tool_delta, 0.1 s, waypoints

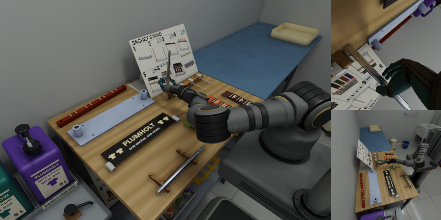R 32 507 849, -11 0 99, -99 0 -11, 28, tips 13 19 104, 18 60 105, 3 60 105. Base. Camera 628, 3 63 78, 100 -4 0

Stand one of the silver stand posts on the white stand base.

R500500501500500500498t500502500i500498500m500498500
